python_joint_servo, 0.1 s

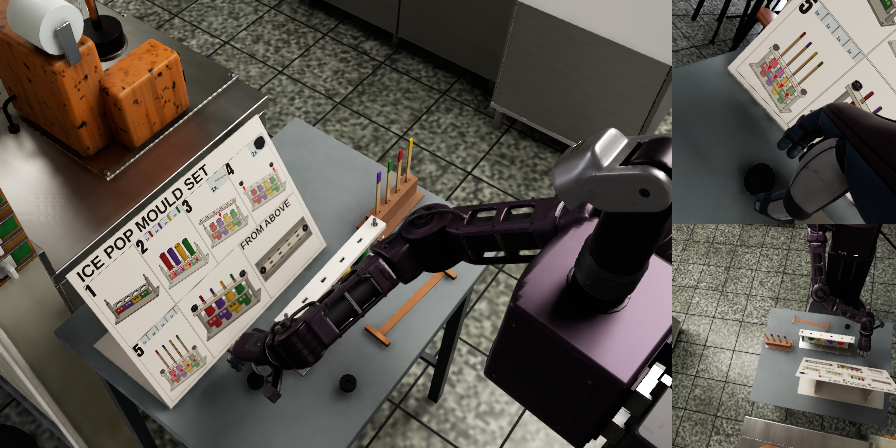R joints 55 -9 -97 70 21 -69 81, 451 199 49, -1 0 -100, 97 25 -1, 45, tips 12 11 105, 18 68 105, 4 68 105, -11 69 102, -23 70 92. Torso joints 761. Base. Camera -35 510 1220, 41 -44 -80, -72 -69 1
arm.servo_j([0.961, -0.157, -1.697, 1.221, 0.358, -1.200, 1.419])
arm.gripper.move(0.045)
arm.move_thumb(0.012, 0.011, 0.105)
arm.move_index(0.018, 0.068, 0.105)
arm.move_middle(0.004, 0.068, 0.105)
arm.move_ring(-0.011, 0.069, 0.102)
arm.move_little(-0.023, 0.070, 0.092)
torso.move(0.761)
base.move(0.000, 0.000, 0.000)

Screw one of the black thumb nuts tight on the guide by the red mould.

arm.servo_j([0.951, -0.155, -1.693, 1.219, 0.344, -1.196, 1.416])
arm.move_little(-0.023, 0.069, 0.092)
